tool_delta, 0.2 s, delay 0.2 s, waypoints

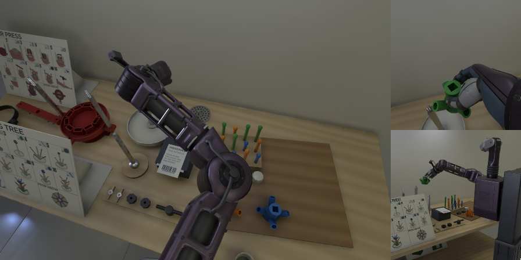R -150 427 493, -44 72 53, 77 -1 64, 29, tips 12 19 104, 20 60 105, 5 60 105, -9 36 47, -19 35 43. Base. Camera 747, -4 83 56, 100 5 0

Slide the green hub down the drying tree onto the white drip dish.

R550472543502501497486t503528490i498485496m499485495r500500500l501499500 B500500500
